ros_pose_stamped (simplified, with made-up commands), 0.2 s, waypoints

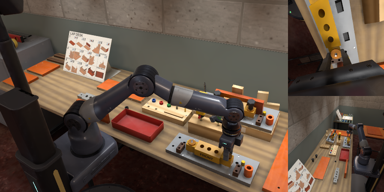R 292 -586 84, 0 0 -100, 100 0 0, 33. Base. Camera -489 -814 899, 65 53 -55, 58 -81 -9
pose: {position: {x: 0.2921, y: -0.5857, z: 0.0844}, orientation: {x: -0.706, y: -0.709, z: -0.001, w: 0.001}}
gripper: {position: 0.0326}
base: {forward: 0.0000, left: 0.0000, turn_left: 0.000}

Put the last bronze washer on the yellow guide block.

pose: {position: {x: 0.2921, y: -0.5859, z: 0.0845}, orientation: {x: -0.702, y: -0.712, z: -0.002, w: -0.001}}
gripper: {position: 0.0426}
base: {forward: 0.0000, left: -0.0003, turn_left: 0.000}
